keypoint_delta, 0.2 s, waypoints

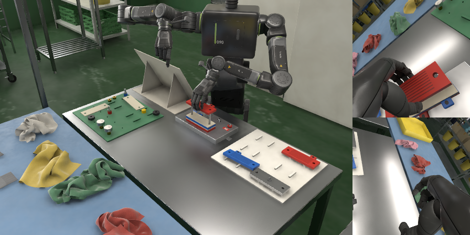R -47 581 1427, 1 100 0, -6 0 -100, 42, tips 15 8 118, 15 85 119, 7 43 74, -10 40 66, -22 39 59. L 103 824 1459, 0 100 1, 76 -1 65, 50, tips 14 -15 124, 21 -79 126, 4 -79 126, -13 -79 122, -28 -75 109. Base. Camera 968, -1 52 85, 100 2 0

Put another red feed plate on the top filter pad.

R500500500500500505500500496t500500500i500499500m500500500r500500500l500500500 L500519501489500490511500508t502456485i499525495m500514497r500507500l500500500 B500500500
